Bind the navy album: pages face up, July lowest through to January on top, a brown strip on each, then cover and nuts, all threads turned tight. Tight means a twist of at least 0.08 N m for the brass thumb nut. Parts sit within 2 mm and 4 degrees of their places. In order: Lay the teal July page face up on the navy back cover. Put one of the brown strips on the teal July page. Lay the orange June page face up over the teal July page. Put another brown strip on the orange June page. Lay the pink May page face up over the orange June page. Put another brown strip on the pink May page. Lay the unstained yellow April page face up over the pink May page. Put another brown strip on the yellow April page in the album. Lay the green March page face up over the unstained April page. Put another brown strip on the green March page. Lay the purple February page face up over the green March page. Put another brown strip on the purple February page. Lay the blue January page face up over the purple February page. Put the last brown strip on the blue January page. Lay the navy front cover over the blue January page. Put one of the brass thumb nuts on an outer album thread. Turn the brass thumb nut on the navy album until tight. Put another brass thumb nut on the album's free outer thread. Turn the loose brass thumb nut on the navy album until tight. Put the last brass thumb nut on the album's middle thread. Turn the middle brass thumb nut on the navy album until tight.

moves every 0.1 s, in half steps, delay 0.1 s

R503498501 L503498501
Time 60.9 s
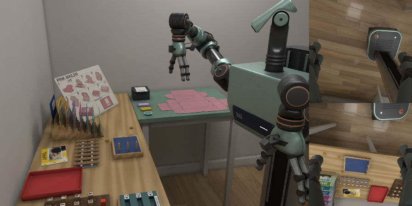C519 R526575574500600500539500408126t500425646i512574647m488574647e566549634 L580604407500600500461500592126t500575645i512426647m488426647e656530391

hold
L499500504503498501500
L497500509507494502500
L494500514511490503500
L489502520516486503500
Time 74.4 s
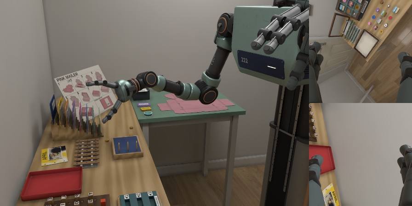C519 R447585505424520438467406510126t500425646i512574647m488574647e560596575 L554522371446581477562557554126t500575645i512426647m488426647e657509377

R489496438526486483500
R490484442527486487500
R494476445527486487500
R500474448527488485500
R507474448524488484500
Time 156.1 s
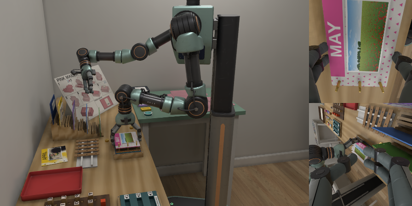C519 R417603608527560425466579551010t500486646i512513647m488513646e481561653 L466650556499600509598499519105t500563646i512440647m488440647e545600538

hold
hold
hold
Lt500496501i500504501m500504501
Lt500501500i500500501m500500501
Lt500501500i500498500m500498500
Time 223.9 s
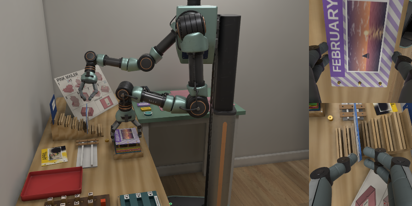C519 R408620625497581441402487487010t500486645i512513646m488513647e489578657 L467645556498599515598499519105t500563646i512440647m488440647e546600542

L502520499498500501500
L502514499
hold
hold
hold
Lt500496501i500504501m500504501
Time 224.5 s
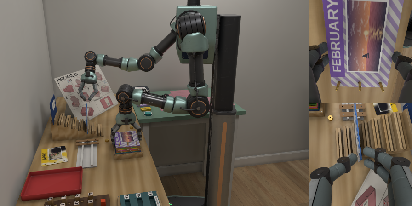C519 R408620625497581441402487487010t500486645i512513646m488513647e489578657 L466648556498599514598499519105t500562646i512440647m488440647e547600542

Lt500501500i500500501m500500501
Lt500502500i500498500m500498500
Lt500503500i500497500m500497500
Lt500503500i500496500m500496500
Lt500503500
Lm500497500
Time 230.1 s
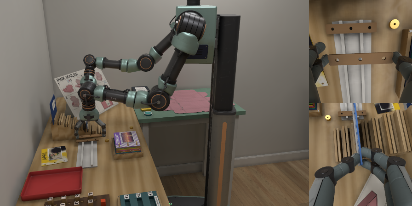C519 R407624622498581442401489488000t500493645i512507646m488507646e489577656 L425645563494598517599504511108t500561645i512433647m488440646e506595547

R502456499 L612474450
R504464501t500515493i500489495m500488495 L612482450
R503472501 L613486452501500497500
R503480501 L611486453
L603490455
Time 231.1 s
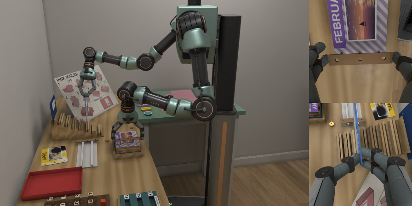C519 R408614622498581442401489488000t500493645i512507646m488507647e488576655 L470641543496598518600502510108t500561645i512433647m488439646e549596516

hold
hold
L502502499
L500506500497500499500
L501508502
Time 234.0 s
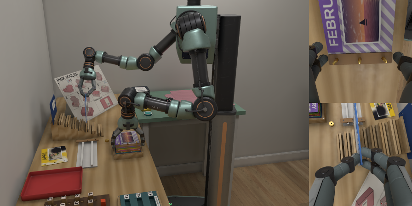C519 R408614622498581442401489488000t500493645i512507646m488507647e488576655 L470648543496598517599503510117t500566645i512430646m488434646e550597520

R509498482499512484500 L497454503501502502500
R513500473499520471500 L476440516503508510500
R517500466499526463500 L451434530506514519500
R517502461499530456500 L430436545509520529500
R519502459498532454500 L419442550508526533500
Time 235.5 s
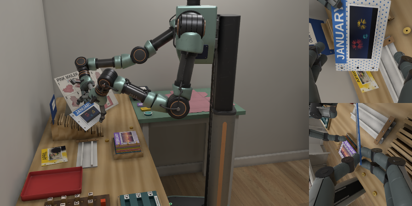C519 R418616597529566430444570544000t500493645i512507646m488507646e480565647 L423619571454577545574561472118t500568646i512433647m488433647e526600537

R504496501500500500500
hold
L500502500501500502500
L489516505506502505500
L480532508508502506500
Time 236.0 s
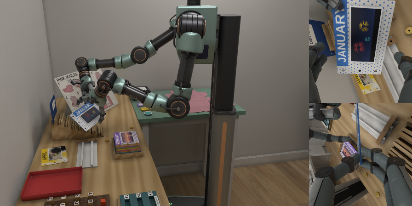C519 R419616597529565430446571544000t500493645i512507646m488507646e480565647 L423619571453576546573562472118t500568646i512433647m488433647e526600537

L479536513508502504500
L484528515
L491514511
hold
hold
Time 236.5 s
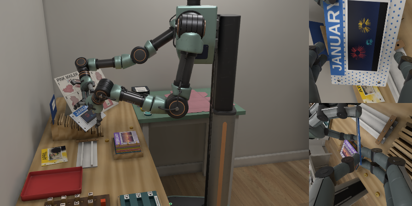C519 R418616597529566430445571544000t500493645i512507646m488507646e480565647 L418627574452572550571565474118t500568646i512433647m488433647e524600539

hold
Lt500492500i500509500m500508500
L503498501t500498501i500502501m500502501
Lt500494501i500504501m500504501
Lt500503500i500505500m500504500
Lt500503499i500503499m500503499
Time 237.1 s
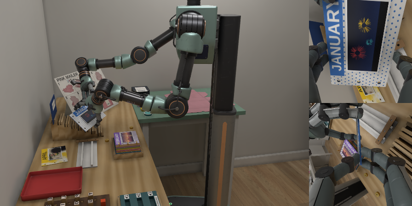C519 R419616597529566430445571544000t500493645i512507646m488507646e480565647 L418627574452572550571565474111t500564646i512436647m488436647e524600539

Li500498499m500502499
Lm500503500
Lt500495501i500503501m500502501
Lt500491501i500508501m500505501
Lt500488502i500510501m500506501
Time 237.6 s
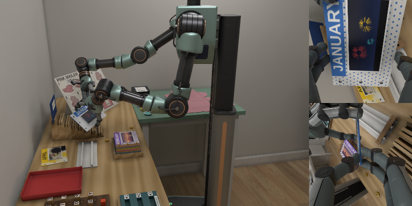C519 R419616597529566430445571544000t500493645i512507646m488507646e480565647 L418627574452572550571565474110t500566646i512437647m488441647e524600539

Lm500508501
Lt500491501i500508501m500508501
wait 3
Rt500507497i500494498m500494498
Rt500499500i500499500m500499500
Rt500499500i500501500m500501500
Rt500498500i500503500m500503500
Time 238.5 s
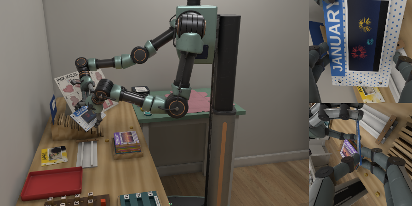C519 R419616597529566430445571544000t500491646i512508647m488507647e480565647 L418627574452572550571565474105t500563646i512441647m488441647e524600539

Rt500497500i500504500m500504500
Rt500496500i500504500m500504500
hold
Rm500503500
hold
Rt500499500
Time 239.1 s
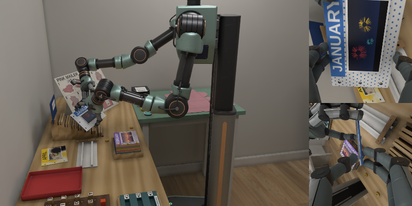C519 R419616597529565430445571544009t500486646i512513647m488513647e480565647 L418627574452572550571565474105t500563646i512441647m488441647e524600539

R503494503 L511502495499498498500
R500490508i500501500 L524512482498496494500
R497484518 L548518473495486485500
R496478522 L575518471489476472500
R497478530 L597516470486466460500
R499482538 L608516469484462455500
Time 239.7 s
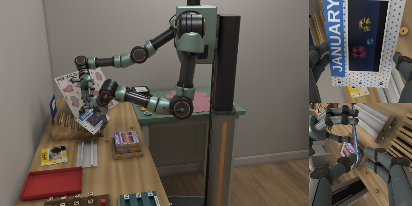C519 R417614599529566430445571544011t500486646i512513647m488514647e480565649 L427630569456579542580556479105t500563646i512441647m488441647e531601537

R502488539 L609518466483460453500
R502492533 L610520464483460451500
R504496526 L608520464483462453500
R504498520 L601520467484464457500
R504498511 L580524475487472466500
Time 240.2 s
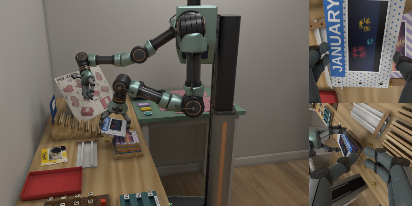C519 R417611608529565430445571544011t500486646i512513647m488514647e480565653 L452635560479595521598522502105t500563646i512441647m488441647e542601544

L548530485492484480500
L519528494495494491500
L506514498499498496500
R503498501
L502498499
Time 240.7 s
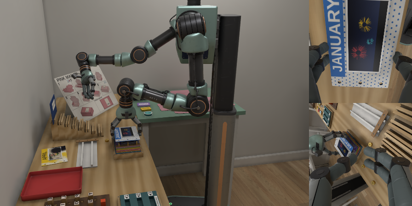C519 R417611609529565430445571544011t500486646i512513647m488514647e480566654 L466642555496599511598502518105t500563646i512441647m488441647e547600545

hold
hold
L503500501503500501500
L503502501506500500500
L502506499
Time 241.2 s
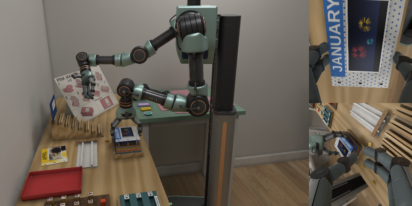C519 R417611610529565430445571544011t500486646i512513647m488514647e480566654 L466642556496599511598502518105t500563646i512441647m488441647e547600545

L500508500503500501500
L500508500
L503508501
hold
hold
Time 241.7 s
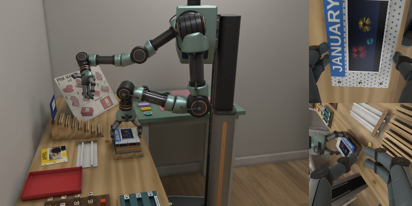C519 R417611610529565430445571544011t500486646i512513647m488514647e480566654 L466645556496599514598502518105t500563646i512441647m488441647e547600542

L502498499
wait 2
L502502499
L502506499
L502510499
L503512501
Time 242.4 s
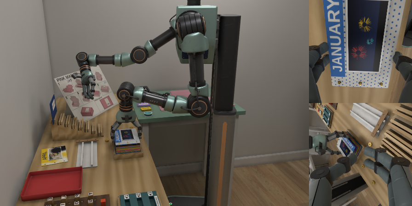C519 R417611610529565430445571544011t500486646i512513647m488514647e480566654 L466646555496599514598502518105t500563646i512441647m488441647e548600542

hold
hold
hold
L502500499t500495501i500504501m500504501
Lt500501500i500500501m500500501
Lt500502500i500498500m500498500
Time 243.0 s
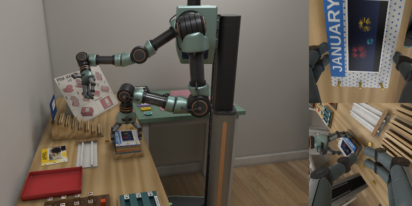C519 R417611610529565430445571544011t500486646i512513647m488514647e480566654 L466647555496599514598502518106t500563646i512440647m488441647e548600542

Lt500503500i500497500m500498500
Lt500503500i500496500m500497500
Lt500504500i500495500m500495500
Lt500502500m500495500
hold
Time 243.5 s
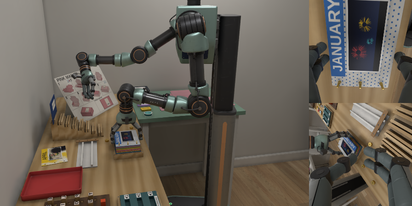C519 R417611610529565430445571544011t500486646i512513647m488514647e480566654 L466647555496599514598502518116t500569645i512435647m488436647e548600542

Lt500499500
hold
hold
Lm500500499
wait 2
L503474501m500499500
L496448501
L475434508
L450442515499500498500
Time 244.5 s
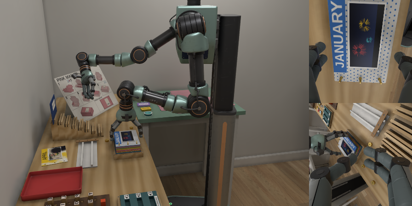C519 R417611610529565430445571544011t500486646i512513647m488514647e480566654 L466642555495599514598502518118t500568645i512434647m488433646e547600542

L418472526
L394504535497502499500
L383516543
L383512547496504501500
L386504550496508501500
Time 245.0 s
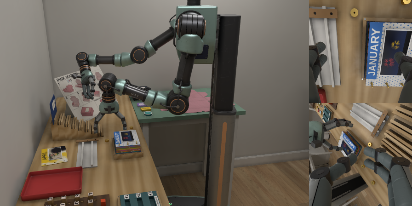C519 R417611610529566430445571544011t500486646i512513647m488514647e480566654 L447637561497599513599501517118t500568645i512434647m488433647e523599551

L392502550494508502500
L407520546494508502500
L426540540497506503500
L461550523499504503500
L489544505
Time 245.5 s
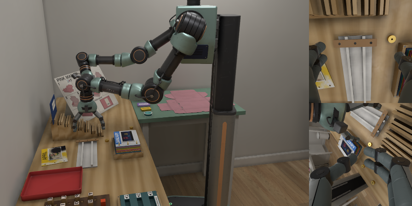C519 R417611610529565430445571544011t500486646i512513647m488514647e480566654 L418643575498600509599501511118t500568645i512434647m488433647e498589559

L504528499
hold
hold
L502498499
hold
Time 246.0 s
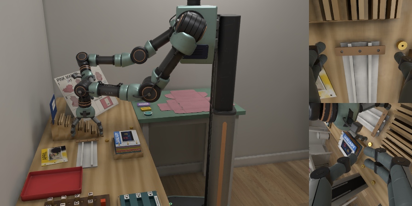C519 R417611610529565430445571544011t500486646i512513647m488514647e480566654 L416649575497600509599502510118t500568645i512434647m488433647e497588558

hold
L501498497
hold
hold
hold
L500518500
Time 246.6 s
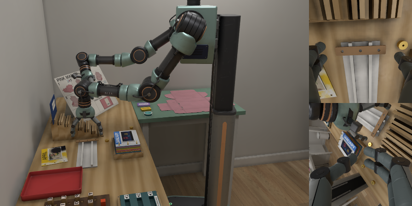C519 R417611610529565430445571544011t500486646i512513647m488514647e480566654 L416649575497600509599502510118t500568645i512434647m488433647e497588558

L501536502
L503542501
L502532499
L502520499
hold
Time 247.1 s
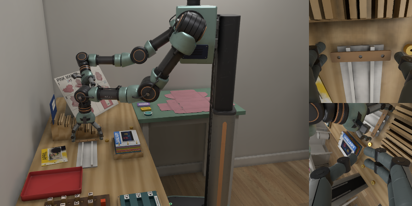C519 R417611610529565430445571544011t500486646i512513647m488514647e480566654 L416657575497600509599502510118t500568645i512434647m488433647e495588557

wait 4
L503496501
hold
hold
hold
Lt500494501m500509501
hold
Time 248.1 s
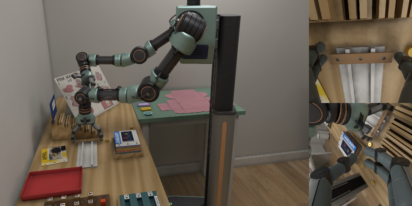C519 R417611610529565430445571544011t500486646i512513647m488514647e480566654 L416658575497600509599502510118t500568645i512434647m488433647e495588558

Lt500494501m500508501
Lt500495500m500507500
Lm500509501
Lm500510501
Lt500495501m500509501
Lm500508501
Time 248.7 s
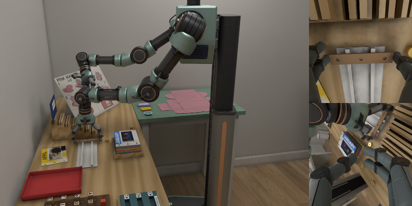C519 R417611610529565430445571544011t500486646i512513647m488514647e480566654 L416658575497600509599502510109t500563645i512434647m488440647e495588558

hold
hold
L511478495
L522456485
L547442469
L571440451502498499500
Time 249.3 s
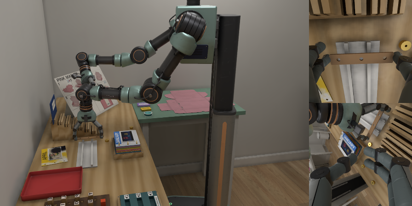C519 R417612610529565430445571544011t500486646i512513647m488514647e480566654 L418652573497600509599502510109t500564645i512434647m488441647e498589557

L588436446
L594436444
L600446446499502498500
L604460443
L607480440
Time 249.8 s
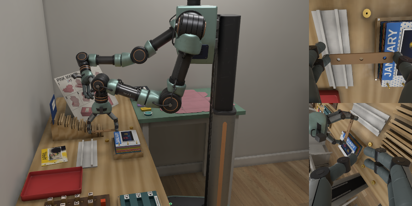C519 R417611610529565430445571544011t500486646i512513647m488514647e480566654 L441637560497599510599502510109t500564645i512434647m488441647e518598550

L608498437
L604508438
L592512446
L562522464
L534530481
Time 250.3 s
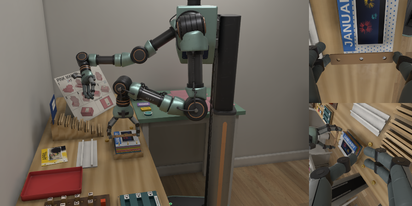C519 R417611609529565430445571544011t500486646i512513647m488514647e480566654 L465637546497600509599502510109t500564646i512434647m488441647e543600530

L513522494
hold
hold
L503498501
hold
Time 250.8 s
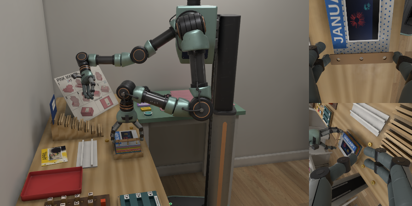C519 R417611610529565430445571544011t500486646i512513647m488514647e480566654 L469642543498600509599501510109t500564646i512434647m488441647e548599525

L503502501
L503506501501502502500
L503508501
L503506501
L501506502
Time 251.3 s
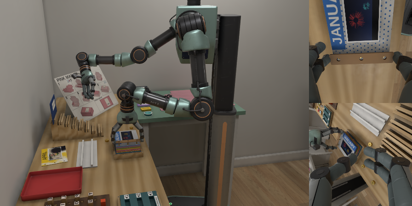C519 R417611610529565430445571544011t500486646i512513647m488514647e480566654 L469643543497599510600502509109t500564645i512434647m488441647e549598526

L500506500
L502504499
hold
hold
hold
L501504502
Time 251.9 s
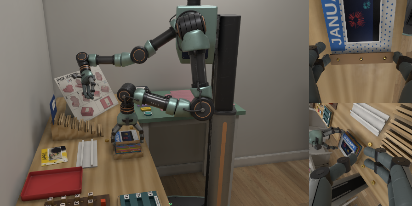C519 R417611610529565430445571544011t500486646i512513647m488514647e480566654 L469644543497599510600502509109t500564645i512434647m488441647e549598526

L501510502499498498500
L501508502
L502502499
L502500499
hold
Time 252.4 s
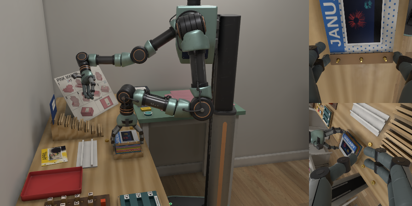C519 R417611610529565430445571544011t500486646i512513647m488514647e480566654 L469646543498600510599501510109t500564646i512434647m488441647e548599527

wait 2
Lt500497501m500504501
Lt500499500m500500501
Lt500502500i500498500m500498500
Lt500503500i500497500m500498500
Lt500503500i500498500m500498500
Lt500503500i500502500m500497500
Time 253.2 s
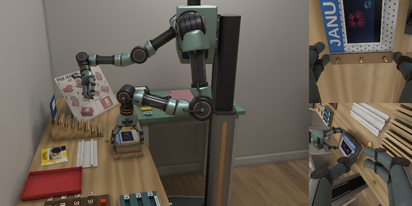C519 R417611610529565430445571544011t500486646i512513647m488514647e480566654 L469646543498600510599501510113t500565645i512432647m488439647e548599527

Lm500495500
L503494501t500501500i500502500
L502480499m500497499
L502464499
L502456499
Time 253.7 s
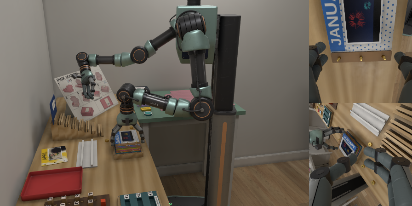C519 R417611610529565430445571544011t500486646i512513647m488514647e480566654 L469645543498600510599501510118t500568645i512434647m488434647e548599526

L503462501
L503478501
hold
hold
hold
B502501505
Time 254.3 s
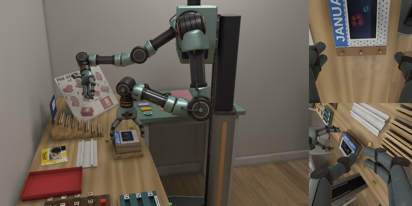C519 R417611610529565430445571544011t500486646i512513647m488514647e480566654 L469638543498600510599501510118t500568645i512434647m488433646e547599525

B505501518
L500498500 B511502536
B515503553
B518504561
B519504563
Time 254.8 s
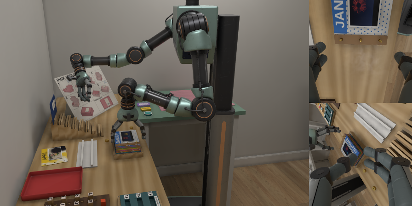C519 R413611597535565433442571539011t500486646i512513647m488514647e471565646 L471637535497600509598502519118t500568645i512434647m488433646e549599524

L504498499 B517503556
B512502543
B506501523
hold
hold
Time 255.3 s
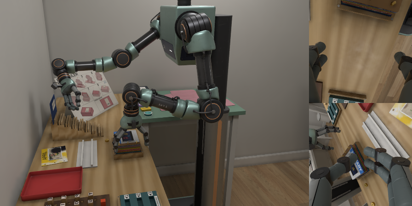C519 R408612569546566440436571529011t500486646i512513647m488514647e457566629 L475638519495599509593501536118t500568645i512434647m488433646e556598522

hold
hold
hold
hold
hold
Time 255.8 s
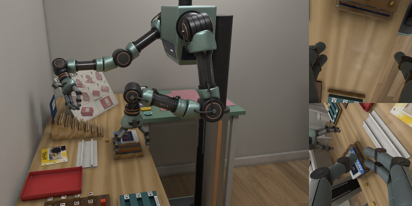C519 R408611570546565440436571528011t500486646i512513647m488514647e457566629 L476637520495600509593501536118t500568645i512434647m488433646e556599522

hold
R502496506501500502500
R487494519501494510500
R468490539503488522500
R446484563503482537500
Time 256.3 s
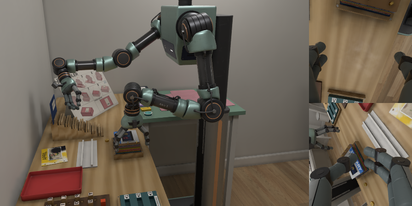C519 R407611571545567441434569528011t500486646i512513647m488514647e457565629 L476638520495600509593501536118t500568645i512434647m488433646e556599522

R433482580504478547500
R422480591505474555500
R420480594506472559500
R418480594506470559500
R422480591507472556500
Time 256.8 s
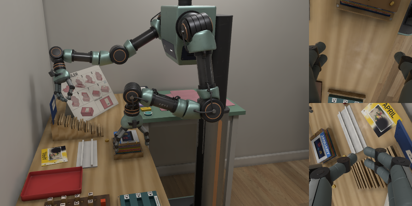C519 R389608592524584451407534513011t500486646i512513647m488514647e453562637 L476638520495600509593501536118t500568645i512434647m488433646e555599522

R423480589506474555500
R431484582505476551500
R447488565504480539500
R467492542504488526500
R483494520502494514500
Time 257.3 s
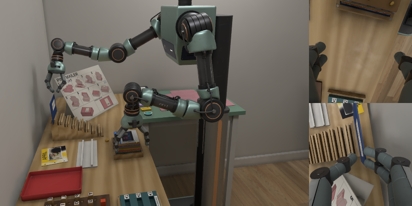C519 R369604613495590457401490492011t500486646i512513647m488514647e451562647 L476638520495600509593501536118t500568645i512434647m488433646e556599522

hold
hold
hold
R505512496
R506526494
